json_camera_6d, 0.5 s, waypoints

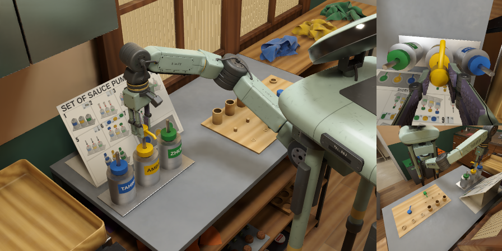R -143 7 1365, 2 80 59, -62 48 -62, 32. Base. Camera 1042, -3 -80 -60
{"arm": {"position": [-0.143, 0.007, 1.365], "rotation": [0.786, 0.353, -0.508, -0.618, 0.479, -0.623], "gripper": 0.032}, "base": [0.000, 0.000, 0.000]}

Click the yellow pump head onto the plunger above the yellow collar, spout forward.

{"arm": {"position": [-0.144, 0.023, 1.378], "rotation": [0.785, 0.353, -0.509, -0.619, 0.479, -0.623], "gripper": 0.023}, "base": [0.000, 0.000, 0.000]}
